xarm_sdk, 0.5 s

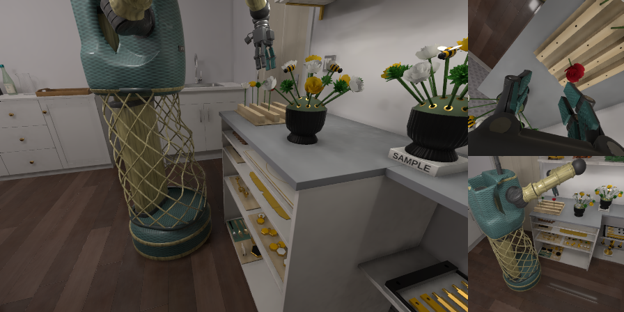R 633 -61 1140, 19 -18 -96, 49 87 -7, 62. Base. Camera 723 -1100 1146, -21 89 -40, 97 22 -1
arm.set_servo_cartesian([632.6, -61.0, 1140.0, -175.7, 14.6, 152.0])
arm.set_gripper_position(470)
base.move(0.0, 0.0, 0.0)

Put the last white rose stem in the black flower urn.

arm.set_servo_cartesian([562.2, 31.6, 1111.8, -178.0, 11.8, 168.3])
